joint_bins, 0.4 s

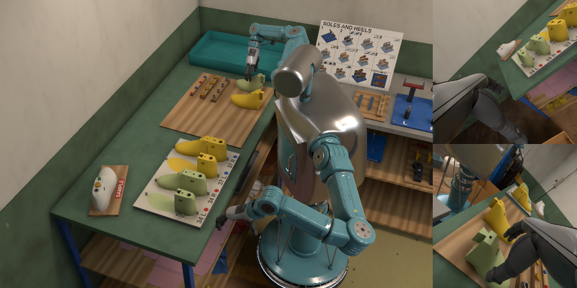R joints 87 127 -100 70 139 -90 -118, 92 -654 901, 0 0 -100, 61 79 0, 79, tips 15 -1 125, 21 94 125, 4 94 126. L joints 32 80 -3 122 89 -74 4, 449 350 997, 0 0 -100, -87 50 0, 96, tips 15 12 123, 21 -106 124, 4 -106 125. Torso joints 235. Base. Camera 705 1260 2246, -15 -72 -67, -97 23 -3

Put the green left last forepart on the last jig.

143 118 93 119 131 145 112 211 128 128 128 128 128 128 128 128 128 127 128 129 128 128 128 128 255 128 128 128 128 128 128 128 128 128 128 128 128 128
